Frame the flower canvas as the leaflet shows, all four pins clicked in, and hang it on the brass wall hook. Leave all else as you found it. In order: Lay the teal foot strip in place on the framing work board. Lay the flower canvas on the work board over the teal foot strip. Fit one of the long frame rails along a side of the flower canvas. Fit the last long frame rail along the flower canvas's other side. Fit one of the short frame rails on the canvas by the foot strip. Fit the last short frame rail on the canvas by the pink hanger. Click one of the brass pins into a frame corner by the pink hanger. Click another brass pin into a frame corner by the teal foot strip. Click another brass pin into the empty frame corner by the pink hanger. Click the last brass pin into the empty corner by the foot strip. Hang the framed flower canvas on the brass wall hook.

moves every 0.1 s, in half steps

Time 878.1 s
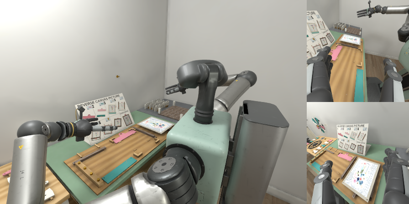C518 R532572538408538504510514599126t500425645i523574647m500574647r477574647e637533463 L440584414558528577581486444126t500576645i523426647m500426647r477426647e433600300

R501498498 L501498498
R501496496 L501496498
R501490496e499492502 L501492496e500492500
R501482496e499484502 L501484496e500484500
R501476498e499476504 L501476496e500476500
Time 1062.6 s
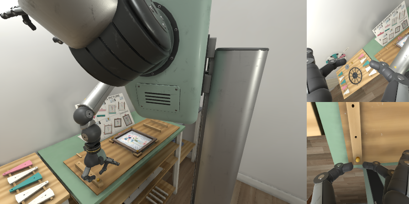C518 R437637387500600501561499579020t500480629i523603629m500518631r477603629e450527448 L405485392445565553583552521053t500536632i523397629m500466634r477398629e436431281

hold
hold
hold
hold
R501500503
R503500503
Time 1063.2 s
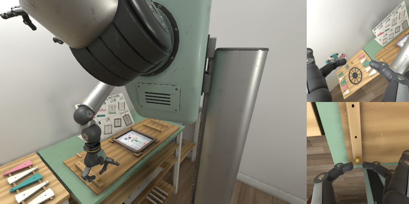C518 R437637387499600501561499579020t500480629i523603629m500518631r477603629e450527448 L405485392445565553583552521053t500536632i523397629m500466634r477398629e436431281

hold
hold
R502512501t500501500m500499500
R504524500499498502500
R504524500
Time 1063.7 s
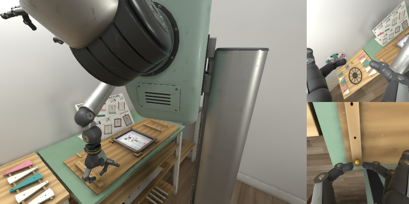C518 R437640387499600501560500580019t500481629i523603629m500518631r477603629e451529447 L405485392445565553583552521053t500536632i523397629m500466634r477398629e436431281

R503518499
R502516501
R502512501
R502506501
hold
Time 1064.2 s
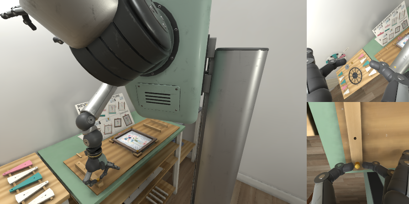C518 R437644387499600501560500580018t500482628i523603629m500517631r477603629e452531447 L405485392445565553583552521053t500536632i523397629m500466634r477398629e436431281

hold
Rt500500501m500498500
Rt500503501m500495500
Rm500499500
Rt500504501
hold
Rt500503500m500500499
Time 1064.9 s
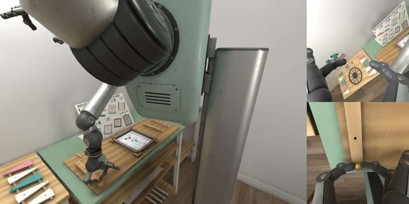C518 R437644387499600501560500580015t500485628i523603629m500518631r477603629e452531447 L405485392445565553583552521053t500536632i523397629m500466634r477398629e436431281

Rt500503500
hold
Rt500500501
Rt500499500i500499501m500496498r500499501
Rt500501499i500497503m500493497r500494505
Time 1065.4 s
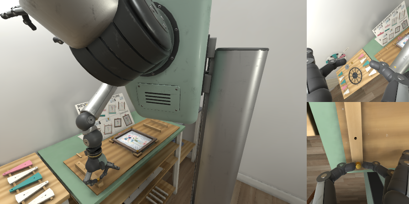C518 R437644387499600501560500580014t500486628i523602629m500517631r477603629e452531447 L405485392445565553583552521053t500536632i523397629m500466634r477398629e436431281

Rt500503498i500493506m500491496
Ri500492506r500494505
Ri500493506r500494505
Ri500494505r500494505
Ri500493504r500493505
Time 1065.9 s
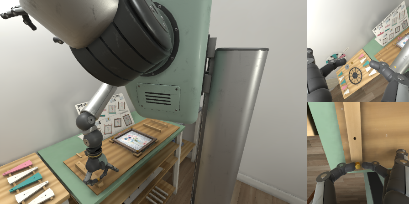C518 R437644387499600501560500580013t500486627i523593637m500516630r477594637e452531447 L405485392445565553583552521053t500536632i523397629m500466634r477398629e436431281

Rr500493504
hold
Ri500502499r500494503
R502498501r500493504
hold
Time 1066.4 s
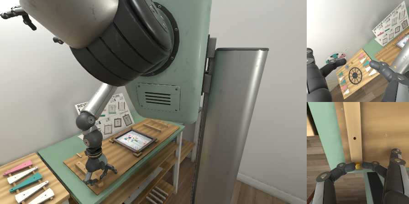C518 R437644387499600501560500580013t500486628i523587641m500516631r477583643e452531447 L405485392445565553583552521053t500536632i523397629m500466634r477398629e436431281

Rm500492496r500494503
hold
hold
hold
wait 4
R503496499
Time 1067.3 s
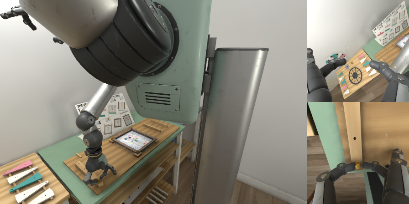C518 R437644387499600501560500580013t500486628i523589640m500516631r477579645e452531447 L405485392445565553583552521053t500536632i523397629m500466634r477398629e436431281

R503494499
hold
Rt500504498m500492496r500498501
hold
hold
hold
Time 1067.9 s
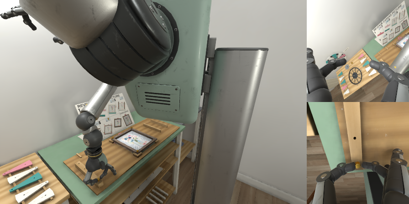C518 R437644387499600501560500580013t500486628i523589640m500516631r477577645e452530447 L405485392445565553583552521053t500536632i523397629m500466634r477398629e436431281

Rm500491496
R502498501
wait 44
Rm500492496
hold
hold
Rt500504498m500493496
Rt500502499m500497498
Rt500499500m500501500
hold
Rt500499500m500501500
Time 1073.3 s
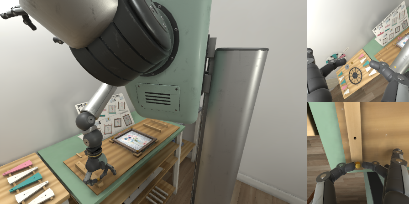C518 R437644387499600501560500580014t500485628i523589640m500517631r477577645e452530447 L405485392445565553583552521053t500536632i523397629m500466634r477398629e436431281

Rt500498500m500501500
hold
R502496501500504500500
R503494499500508500500t500498500i500503498r500506497
R503494499500516500500i500506496r500514492
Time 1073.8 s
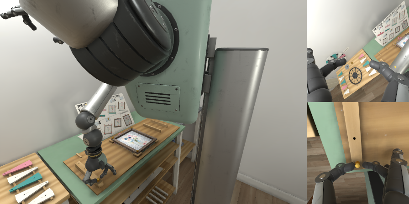C518 R437643387499600501563500578017t500483628i523589640m500518631r477578645e452530447 L405485392445565553583552521053t500536632i523397629m500466634r477398629e436431281

R504496500500524500500m500499500r500514492
R504498500500530500500i500510492r500513492
R503500499498534499500t500499501r500512492
R502500501497536501500i500507494r500510492
R502498501499536502500i500506495r500507494
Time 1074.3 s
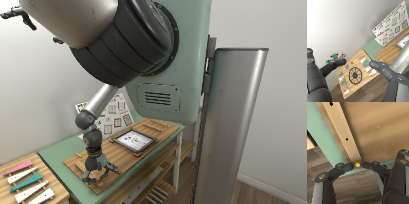C518 R437643387499600500582501557017t500482629i523598633m500517631r477599632e454533448 L405485392445565553583552521053t500536632i523397629m500466634r477398629e436431281

R503498499500532500500i500504496r500503497
R503498499500526500500r500504496
R502502501500516500500i500503497r500504496
R502506501500508500500i500502498
R503506499
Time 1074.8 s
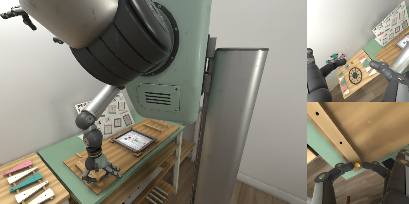C518 R438643387499600501592500539018t500481629i523599633m500517631r477598633e455536449 L405485392445565553583552521053t500536632i523397629m500466634r477398629e436431281

hold
Rr500504496
R502500501t500503500i500505496m500497500
Rt500505500m500495500
hold
Rt500504500m500495500
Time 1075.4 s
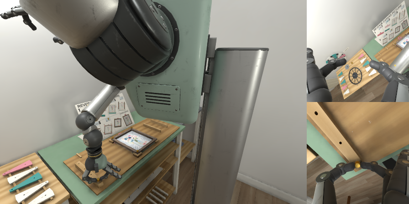C518 R438644387499600500592501539010t500485629i523601631m500513630r477598633e455536449 L405485392445565553583552521053t500536632i523397629m500466634r477398629e436431281

Rt500499500m500499500
Rt500500499i500500499m500497498r500504497
Rt500502498i500497502m500494497r500501499
Rt500504497i500494505m500493496r500497503
Ri500494505r500493505
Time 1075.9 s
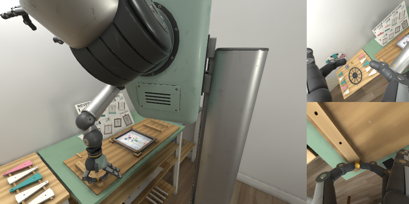C518 R438644387499600501592501539008t500485628i523596635m500511630r477599633e455536449 L405485392445565553583552521053t500536632i523397629m500466634r477398629e436431281

Rt500503499i500495503m500496498r500494505
Rt500502500i500498502m500498500r500493505
Ri500500499
Ri500498501r500499501
R503494499i500498501m500497499r500499500
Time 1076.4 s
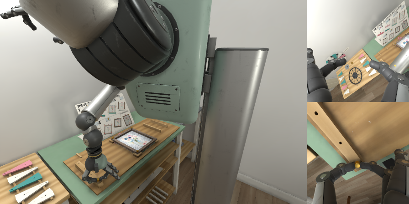C518 R438644387499600500592501539009t500485629i523591638m500511630r477590639e455536449 L405485392445565553583552521053t500536632i523397629m500466634r477398629e436431281

R503482499i500497502r500501499
R502472501
R502464501r500499501
R507460509
R521462528
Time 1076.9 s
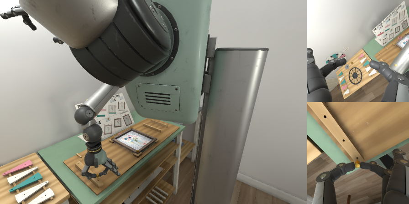C518 R438636387499600500592501539009t500485629i523588640m500512631r477590639e454532451 L405485392445565553583552521053t500536632i523397629m500466634r477398629e436431281

R539470549r500501499
R553484568
R561496580
R565500586r500499500
R565500586
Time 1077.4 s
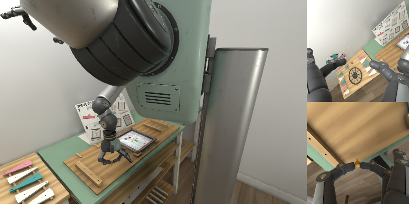C518 R452632406499600500592501539009t500485629i523588640m500512631r477590639e465529471 L405485393445565554583552521053t500536632i523397629m500466634r477398629e436431281

R564500583
R564500583e571478575
R563500585e579472574
R563498585e588470571
R566498584e597470566
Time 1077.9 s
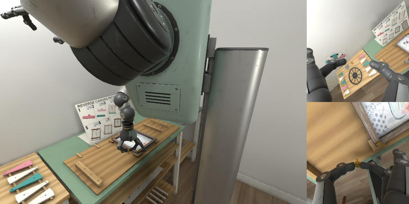C518 R469632430499600501592501539009t500485629i523588640m500512631r477589639e486523492 L405485393445565553583552521053t500536632i523397629m500466634r477398629e436431281

R564500583e602468557
R562500582
R562500582
R564500583
R564500583
